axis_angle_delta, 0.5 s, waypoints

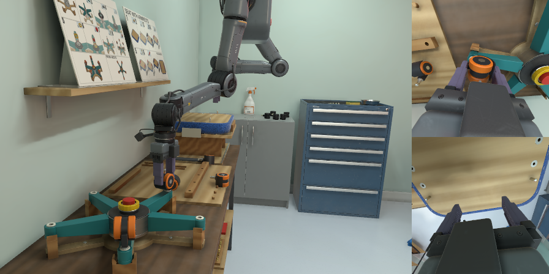R 170 -330 312, 0 0 -100, 0 -100 0, 94. L 236 573 128, 0 1 -100, 31 95 1, 57. Base. Camera -35 1600 474, 13 -97 -19, -99 -14 3

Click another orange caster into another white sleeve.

right position: 0.0 0.0 0.0
left position: 0.0 0.1 0.4; rotation: -0.44 0.01 -0.90 0.4; gripper: 4.4
base: 0.0 0.0 0.0
